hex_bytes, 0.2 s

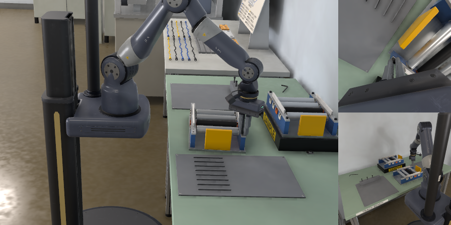R 286 681 1428, 0 100 0, -81 0 58, 9. Base. Camera 756, 2 40 92, 100 -4 0

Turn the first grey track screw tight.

8028058027FD7FFD93FFF800800800
